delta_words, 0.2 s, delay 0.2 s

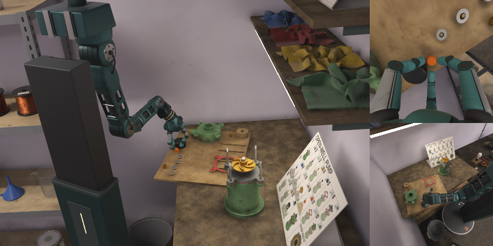R -126 993 1630, 0 100 0, -100 0 -7, 32, tips 0 -24 152, 21 12 152, -21 12 152. Base. Camera 1041, -4 47 88, 100 8 0

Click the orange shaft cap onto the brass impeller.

R left 1 down 12 near 1 tipaway 0 open 1t500500500i501500500m500500500 B500500500
